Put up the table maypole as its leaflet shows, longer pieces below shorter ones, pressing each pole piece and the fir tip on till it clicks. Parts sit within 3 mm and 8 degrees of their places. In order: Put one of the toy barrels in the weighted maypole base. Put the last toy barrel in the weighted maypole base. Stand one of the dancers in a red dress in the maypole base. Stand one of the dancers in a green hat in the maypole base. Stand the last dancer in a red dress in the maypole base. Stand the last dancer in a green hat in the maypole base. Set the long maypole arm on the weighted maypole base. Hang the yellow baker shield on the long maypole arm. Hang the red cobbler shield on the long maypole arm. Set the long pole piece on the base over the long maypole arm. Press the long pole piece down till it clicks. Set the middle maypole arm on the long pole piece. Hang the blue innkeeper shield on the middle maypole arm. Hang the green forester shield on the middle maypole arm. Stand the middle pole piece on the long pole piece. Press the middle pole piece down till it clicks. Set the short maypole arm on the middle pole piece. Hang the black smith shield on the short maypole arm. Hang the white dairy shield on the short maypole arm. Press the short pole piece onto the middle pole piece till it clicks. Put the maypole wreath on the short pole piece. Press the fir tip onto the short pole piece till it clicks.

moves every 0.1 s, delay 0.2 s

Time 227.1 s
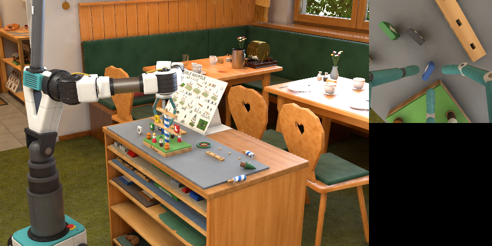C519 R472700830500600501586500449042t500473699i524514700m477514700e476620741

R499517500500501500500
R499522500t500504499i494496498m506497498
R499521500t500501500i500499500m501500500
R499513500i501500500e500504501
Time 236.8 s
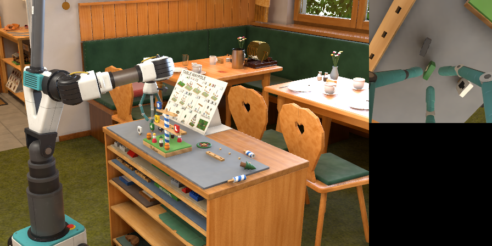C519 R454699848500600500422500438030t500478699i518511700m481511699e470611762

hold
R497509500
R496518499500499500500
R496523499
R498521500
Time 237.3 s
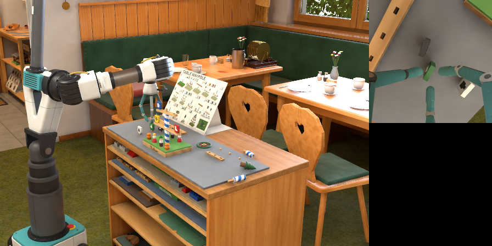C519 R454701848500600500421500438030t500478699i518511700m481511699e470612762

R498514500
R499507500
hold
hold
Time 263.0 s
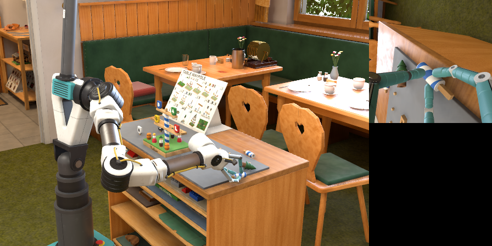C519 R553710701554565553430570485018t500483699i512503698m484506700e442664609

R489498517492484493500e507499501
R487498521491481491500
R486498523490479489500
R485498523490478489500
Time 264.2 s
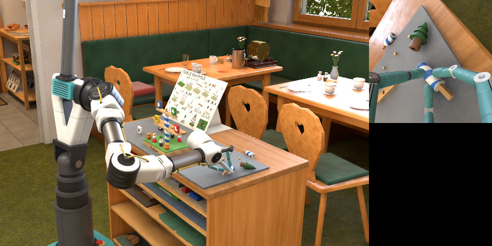C519 R544710715544565562462576447018t500483699i512503698m484506700e447662609

hold
R499498500499500500500i493500498m508498498
Ri498500499m503499499
R499497501i501500500m499500500
Rt500498500i501501500m499501500
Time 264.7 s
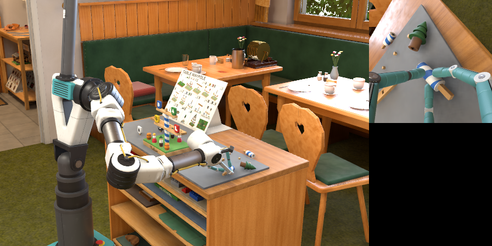C519 R544710715544566562462575446018t500483699i512503698m484506700e447662609

R499498503497499502500t500497500i501501500m498501500
R500499505495498504500t500497500i502502500m498502500
R500500505495498504500t500494500i506504500m495504499
Rt500496500i506505501m497504499
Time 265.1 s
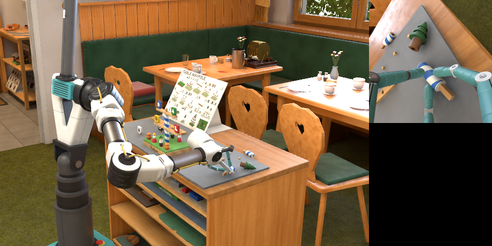C519 R544710715542567561462574445022t500481699i514504698m482507700e450660609

Ri504505501m499503499
Ri502504501m501501500
R499499501
hold
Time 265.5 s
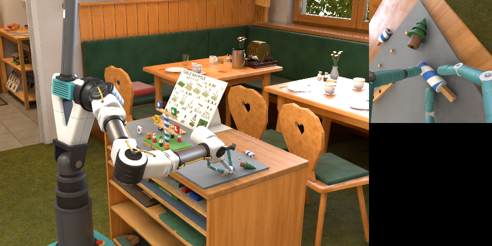C519 R544711716540571559460571442034t500477699i520510699m479512699e453658609

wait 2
Ri487493496m513493496
hold
Ri487493495m513493495
Ri486495495m514495495
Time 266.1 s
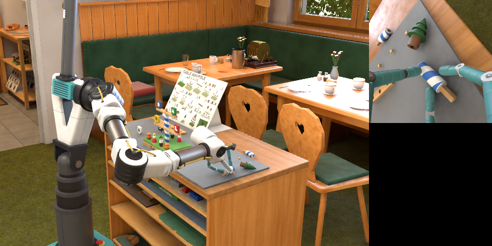C519 R544711716540571559460571442026t500477699i515508698m484508698e453658609

hold
Ri486498496m514498496
hold
hold
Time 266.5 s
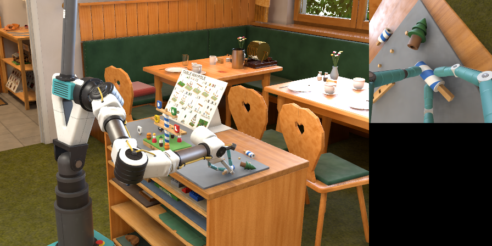C519 R544711716540571559460571442023t500477699i514505697m485505697e453658609

hold
R498489500e500502501
R498477500499500501500e502499500
R497458503497501506500e516486501
R496444507495502513500e534475506
R490433516493503519500e552462513
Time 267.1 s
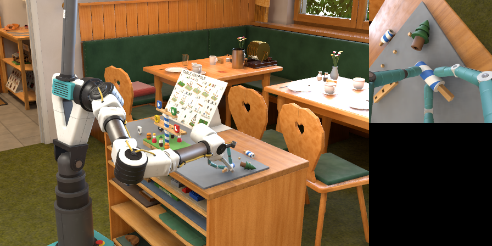C519 R544705716538572558459570441023t500477699i514505697m485505697e454657609

R484429524490503524500e565455522
R476431533488504526500e571449531
R471434540487505527500e573445541
R465440546486506526500e570444550
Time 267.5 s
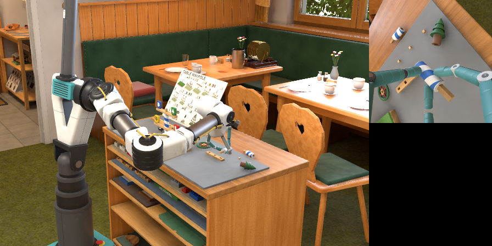C519 R539685722521584550442552437023t500477699i514505697m485505697e473643615

R462445549485506526500
R460450552484506525500
R458454554483507525500
R457459556482507524500e544447574
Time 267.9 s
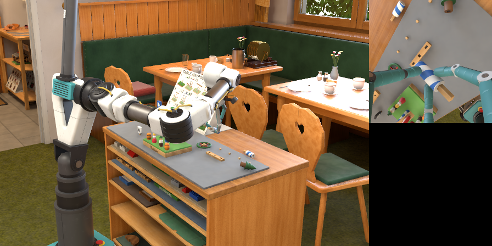C519 R526667736498594534427522436023t500477699i514505697m485505697e495625633

R456463558482507524500e536449578
R455467559481507523500
R454470560480507522500
R452474561480506521500
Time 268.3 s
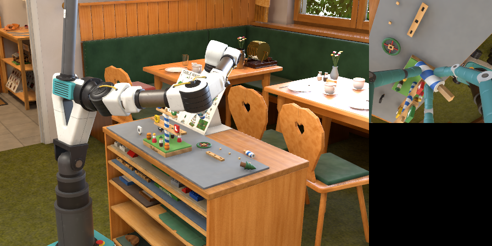C519 R511655753473595516420488441023t500477699i514505697m485505697e509607659

R451478562479506520500
R450483562478506519500e505482592
R451489562478506519500
R453499559478505517500
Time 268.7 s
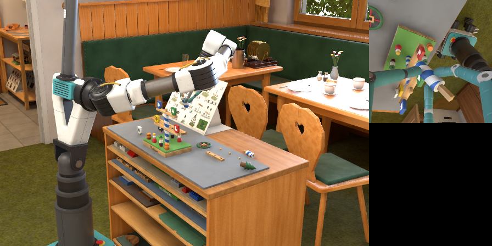C519 R494647772452588496423456453023t500477699i514505697m485505697e513598689

R458508553480504515500
R469517538484503512500
R480521523489502508500
R490517509494501505500
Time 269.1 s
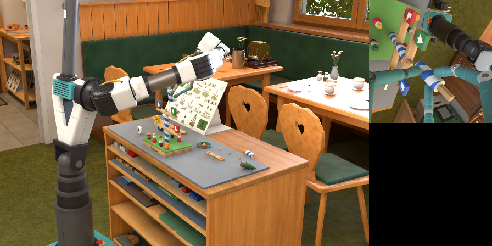C519 R480648789437575479431434470023t500477699i514505697m485505697e512599715

hold
hold
hold
hold
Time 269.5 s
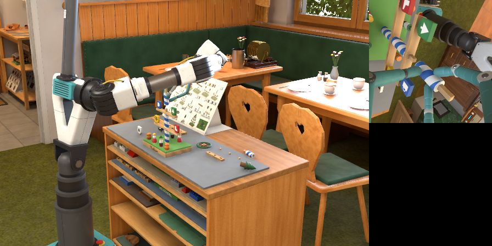C519 R478652791434571475434429474023t500477699i514504697m485505697e512602720

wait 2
R498500500500499499500
R498502501499496500500
R498504502499495500500
R498506501
R498507500
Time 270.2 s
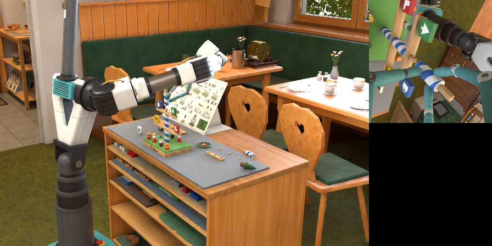C519 R477652791434571474434429473023t500477699i514505697m485505697e511603722

R498506499
R499506500
R499506500
R499506500
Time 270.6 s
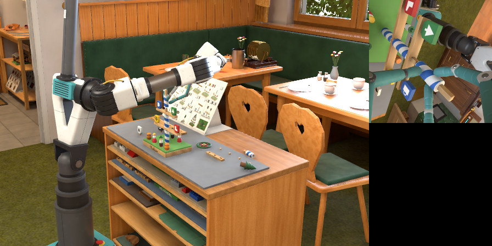C519 R477655791435571472435429472023t500477699i514504697m485505697e511604722

R498505500
R498505500
R498505500e500502501
R498505500e500502501
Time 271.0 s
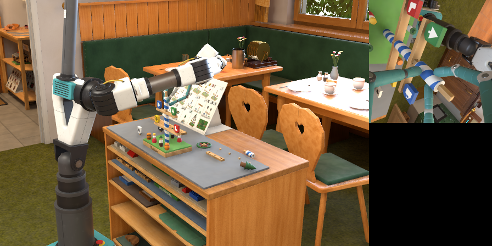C519 R478657791435571472435429472023t500477699i514505697m485505697e511605722

R498505500e500502501
R498505500e500502501
Re500502501
hold
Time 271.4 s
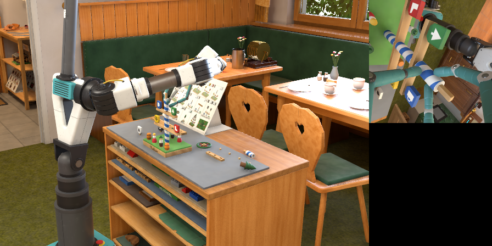C519 R477659791435571472435429472023t500477699i514505697m485505697e511605722

hold
hold
Ri490499497m510499497
Ri497500499m503500499
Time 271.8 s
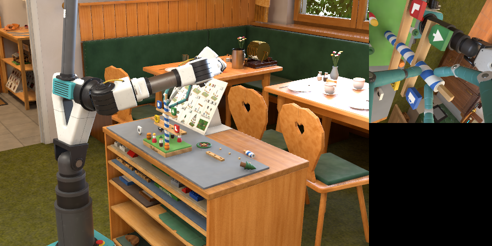C519 R477660791435571472435429472023t500477699i514505697m485505697e511605722

Rt500499500i501500500m499500500
Rt500498500i501501500m499501500
Rt500497500i501501500m499501500
Rt500498500i501501500m499501500
Rt500501500
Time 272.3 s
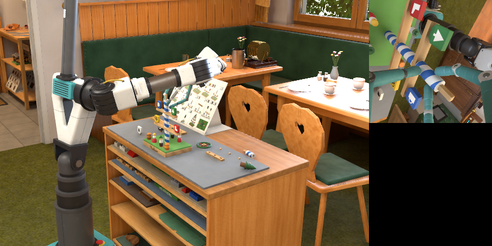C519 R477660791435571472435429472027t500475699i516506697m483506697e511605722

Rt500501500
Ri503503501m497504501
Ri504505501m496505501
Ri504505502m496505502
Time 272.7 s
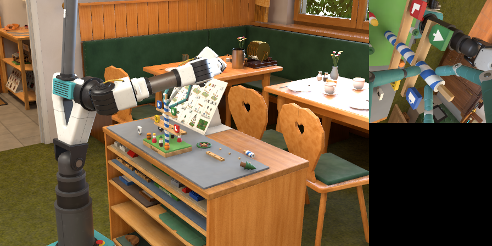C519 R477660791435571472435429472029t500475699i518507697m482507698e511605722

Rm498503501
Ri501502501
R503495501t500505500i496499500m504498500
R509488504m504498500
R515478507501500498500t500505500i496498500m504498500
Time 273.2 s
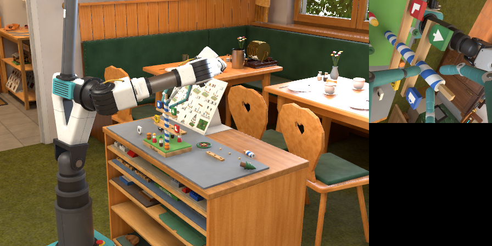C519 R477660791435571472435429472037t500475699i521512699m479512699e511605722

R520469510503499496500t500502499i497498499m503499499
R516463508507498489500t500510497i488493496m512493496
R506462503511496482500t500503499i497498499m503498499
R492465498514494475500t500509497i489494496m511494496
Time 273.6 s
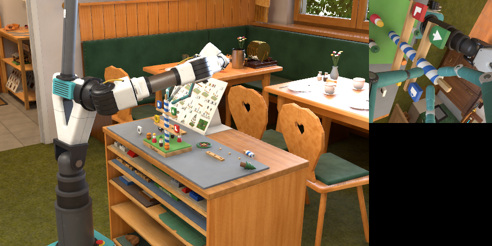C519 R483653794437573473434431470024t500481699i516509699m484509699e510601725

R482470493516493472500t500495502i506503503m494504503
R475480491516492471500
R472493489516492471500e492466465
R474506490514492472500e492472470
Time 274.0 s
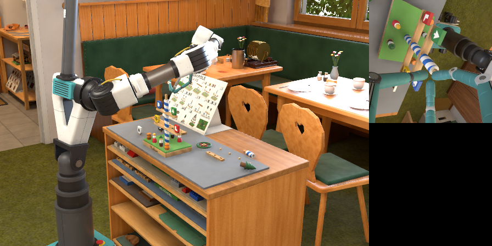C519 R483644794460590482421457457014t500485698i511506698m489507698e507587716

R479515492513493473500e492477476
R486520495510494479500
R492522498507496487500
R496518499
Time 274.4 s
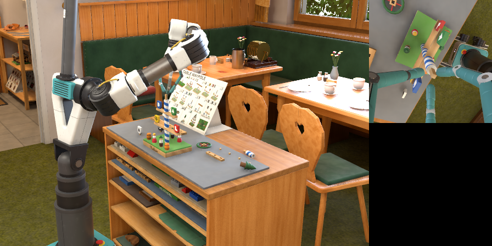C519 R478646792492600495417491445023t500482699i516509700m484509700e504579708

hold
R499504500500500499500
hold
hold
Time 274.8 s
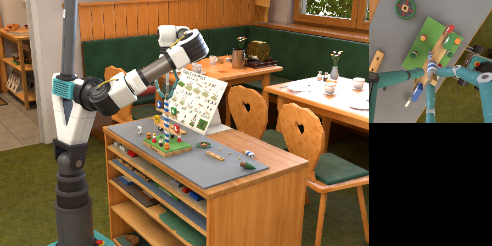C519 R477652792500600500418500443023t500482699i516509700m484509700e505579707

R498499500i499500500m501499500
Rt500504500i495498500m504497500
hold
Rt500504500i495497500m505497500
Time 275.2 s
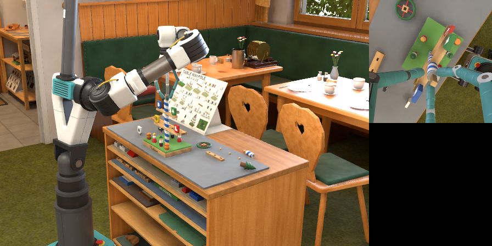C519 R477652791500600500418500443021t500483699i514508700m485508700e504579707

Rt500504500i496497500m505498500
Rt500504500i496497500m505498500
Rt500504500i499500499m500500499
Rt500504500i499500499m500501499
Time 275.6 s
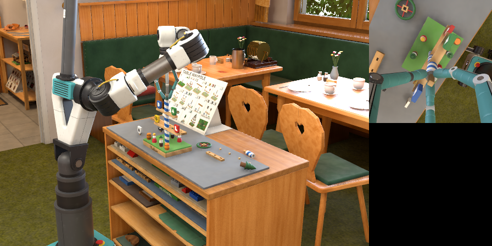C519 R477652791500600500418500443011t500489699i511505700m489506700e504579707

Rt500504500
Rt500504500
Rt500502499i496497498m504498499
Rt500505498i490494496m509494497
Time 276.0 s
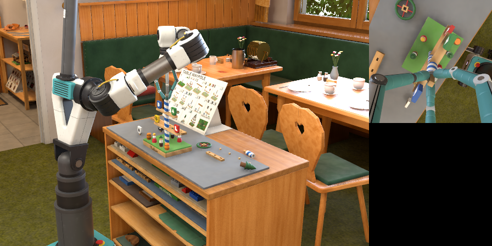C519 R477652791500600499418500443009t500493699i511506700m489507699e504579707

Rm509495497
Rt500507497i488493495m509496496
Rt500508497i486492495m511496496
Rt500509497i485491494m512495496
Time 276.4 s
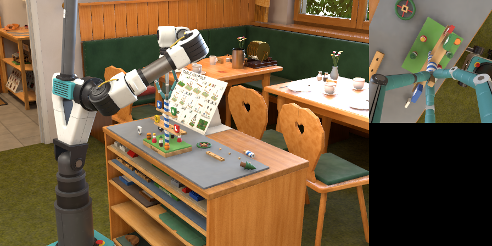C519 R477652791500600499418500443007t500493699i511506700m490505699e504579707

Rt500508497
Ri485490493
Rm512496495
R499499500
R499502499502500500500
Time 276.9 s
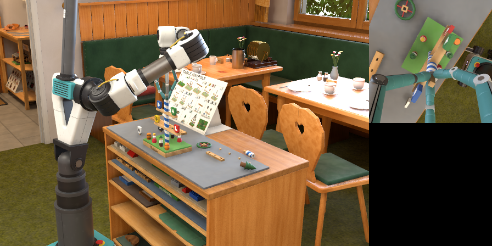C519 R477652791500600499418500443006t500494699i510506700m490505699e504579707

R499505498
R498507498m513497495
R499508500t500509497i483488493m515496495
R499509500t500510496i481487491m517495494
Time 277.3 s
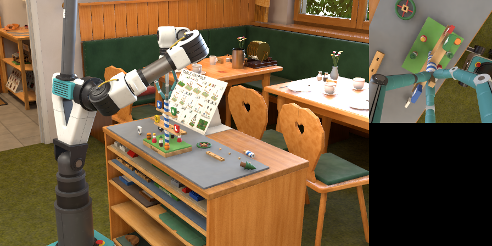C519 R477653791500600501418501443006t500495698i511506699m491505698e505579706

R499510500t500511496i479488491m518493493
hold
Rt500512495m517490493
R499509501500500500500
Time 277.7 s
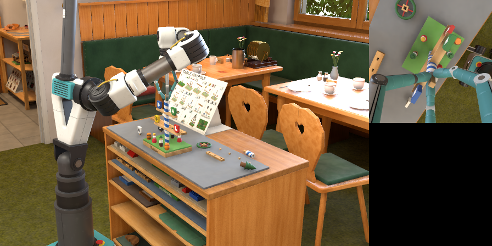C519 R477653791500600501418501443006t500495698i511505699m491505698e505580706

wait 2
R499504500
R499500500
R499497500
R499495500
hold
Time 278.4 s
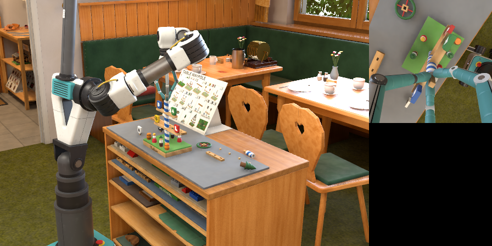C519 R477653791500600501418500443005t500495698i511505699m491504698e505580706

Rt500507498i485492494m512495496
Ri485491494m512496496
Rm513496496
hold
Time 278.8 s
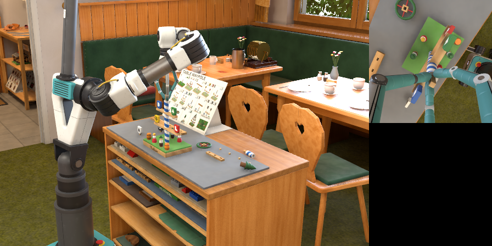C519 R477653791500600501418501443005t500495698i511506700m490504698e505580706

Ri490497497m514495495
Ri490498497
hold
R497497499
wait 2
Rt500509496i486496495m516493493
R497496499t500510496i484496494m518492492
Rt500511495i484495493m519491491
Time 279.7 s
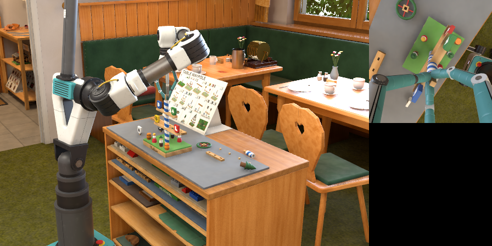C519 R477652791500600501418501443001t500496698i508502699m491503699e505579706

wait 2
Rt500505498i492498497m510496496
Rt500499500i500500501m500501500
Rt500499500i501500500m499501500
Rt500499500i501501500m499502500
Rt500499500i501502499m499502500
Rt500499500i502502500m498502500
